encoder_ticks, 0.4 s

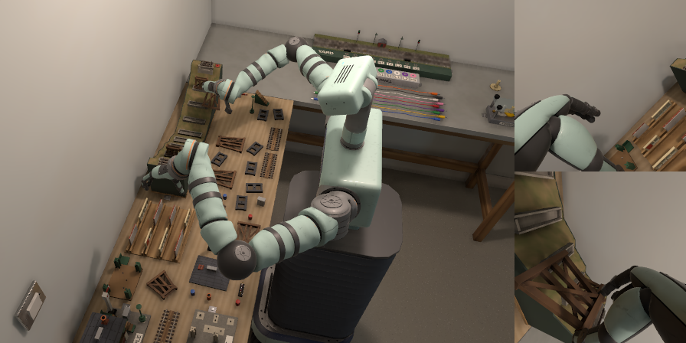R joints 73 74 -84 104 57 -102 78, 536 -449 163, -3 -80 -60, 100 -5 3, 33, tips 14 7 105, 14 68 105, 5 38 52. L joints 87 69 -57 109 103 -100 90, 523 203 326, 0 0 -100, -100 0 0, 81, tips 13 10 103, 18 -89 104, 3 -90 105. Torso joints 295. Base. Camera 188 978 1394, 6 -64 -76, -98 -18 7
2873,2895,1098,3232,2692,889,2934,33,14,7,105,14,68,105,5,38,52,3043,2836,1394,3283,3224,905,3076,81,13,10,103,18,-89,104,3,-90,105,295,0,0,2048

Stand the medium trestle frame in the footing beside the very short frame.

2877,2865,1089,3204,2676,860,2921,17,15,36,100,16,40,98,5,38,52,3042,2835,1394,3281,3223,906,3074,81,13,10,103,18,-89,104,3,-90,105,295,0,0,2048
